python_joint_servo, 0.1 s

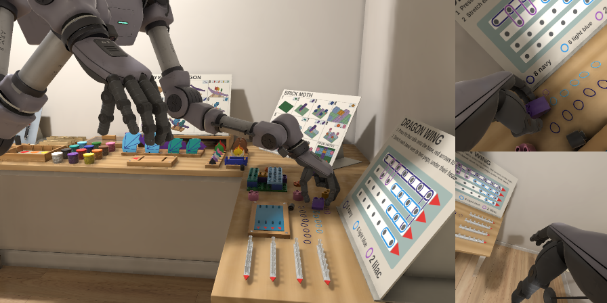R joints 7 24 133 21 -101 16, 450 -330 307, 0 0 -100, 100 0 0, 96, tips 15 -12 123, 26 105 124, 5 106 125, -16 106 122, -40 102 103. L joints 18 -5 63 -17 -46 20, 588 246 23, 0 0 -100, -98 -21 0, 41, tips 15 -19 124, 23 -75 125, 5 -75 125, -11 -41 66, -27 -38 60. Torso joints 633. Base. Camera 839 -745 414, -46 85 -25, 88 48 -1
right.servo_j([0.130, 0.414, 2.329, 0.363, -1.758, 0.284])
right.gripper.move(0.096)
right.move_thumb(0.015, -0.012, 0.123)
right.move_index(0.026, 0.105, 0.124)
right.move_middle(0.005, 0.106, 0.125)
right.move_ring(-0.016, 0.106, 0.122)
right.move_little(-0.040, 0.102, 0.103)
left.servo_j([0.322, -0.087, 1.100, -0.289, -0.803, 0.348])
left.gripper.move(0.041)
left.move_thumb(0.015, -0.019, 0.124)
left.move_index(0.023, -0.075, 0.125)
left.move_middle(0.005, -0.075, 0.125)
left.move_ring(-0.011, -0.041, 0.066)
left.move_little(-0.027, -0.038, 0.060)
torso.move(0.633)
base.move(0.000, 0.000, 0.000)

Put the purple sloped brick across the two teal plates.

left.servo_j([0.322, -0.087, 1.097, -0.292, -0.798, 0.351])
left.gripper.move(0.039)
left.move_thumb(0.015, -0.021, 0.124)
left.move_index(0.023, -0.073, 0.125)
left.move_middle(0.005, -0.074, 0.125)
